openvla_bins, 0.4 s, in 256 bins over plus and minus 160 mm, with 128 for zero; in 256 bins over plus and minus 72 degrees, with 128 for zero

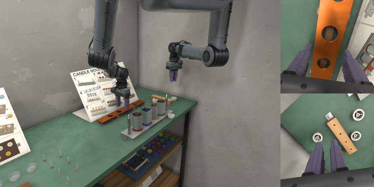R 222 -95 1241, 0 93 36, -90 16 -40, 16. L -108 77 1146, 1 94 35, -77 -22 59, 61. Base. Camera 521, 0 -94 -35

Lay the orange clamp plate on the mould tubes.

128 128 128 128 128 128 44 129 143 134 128 128 129 166 128 128 128
